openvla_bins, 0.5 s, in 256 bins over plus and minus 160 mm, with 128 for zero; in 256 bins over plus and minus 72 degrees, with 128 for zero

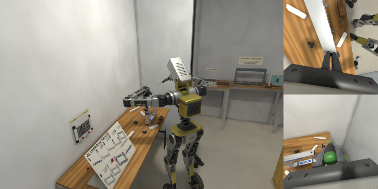R 286 -171 2038, -65 40 65, 44 -50 75, 28. L 55 139 1813, 6 92 39, 62 28 -73, 8. Base. Camera 1061, -6 -92 -39

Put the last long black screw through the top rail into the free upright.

128 128 128 128 128 128 0 128 125 127 128 128 128 50 128 128 128
